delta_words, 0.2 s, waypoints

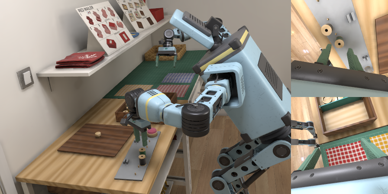R 74 536 1867, -21 83 -52, -93 0 36, 110. L -92 657 1131, -1 100 1, -59 -1 81, 44. Base. Camera 749, -4 37 93, 99 11 0

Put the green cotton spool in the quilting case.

R left 1 tipaway 0 L left 1 down 37 near 1 tipaway 0 B500500500
